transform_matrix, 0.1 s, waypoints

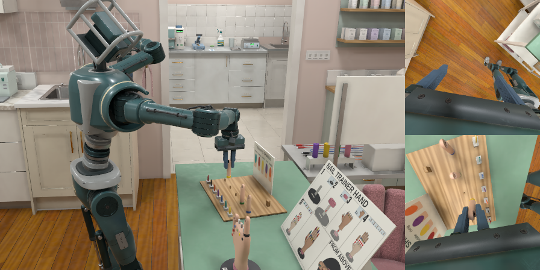R 439 -295 150, 2 1 -100, -97 24 -1, 16. L 294 494 377, 0 0 -100, 0 -100 0, 110. Base. Camera -385 -1530 801, 46 82 -33, 87 -49 1
right matrix: -0.244 -0.970 0.016 0.439 -0.970 0.245 0.009 -0.295 -0.012 -0.013 -1.000 0.150; gripper: 0.016
left matrix: 1.000 -0.001 0.000 0.294 -0.001 -1.000 0.000 0.494 0.000 0.000 -1.000 0.377; gripper: 0.110
base: 0.000 0.000 0.000

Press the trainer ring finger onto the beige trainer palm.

right matrix: -0.237 -0.972 0.004 0.414 -0.972 0.237 0.004 -0.343 -0.005 -0.003 -1.000 0.165; gripper: 0.001
left matrix: 1.000 -0.001 0.000 0.294 -0.001 -1.000 0.001 0.494 0.000 -0.001 -1.000 0.376
